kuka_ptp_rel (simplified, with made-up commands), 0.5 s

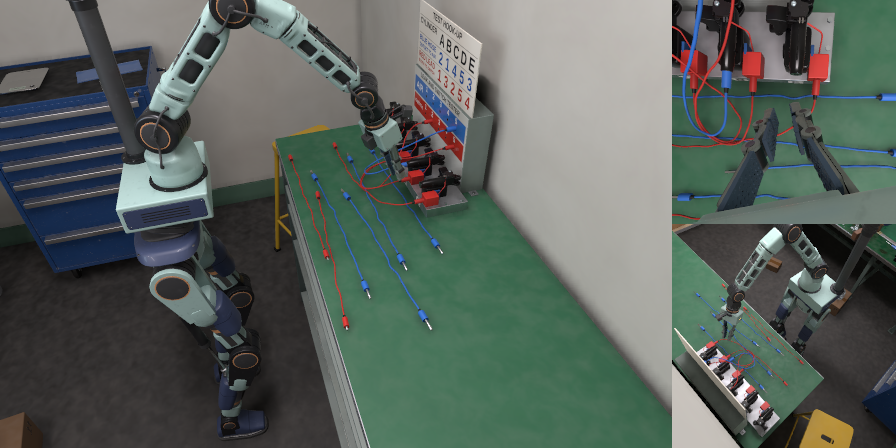R joints 19 34 11 104 7 25 -35, 605 -60 990, 34 10 -94, 31 -95 1, 20. Torso joints 428. Base. Camera 218 -1159 1772, 14 76 -64, 97 -23 -6

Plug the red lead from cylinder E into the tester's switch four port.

PTP_REL {A1 -3.08, A2 -1.17, A3 8.87, A4 4.39, A5 -1.03, A6 1.31, A7 -13.87}
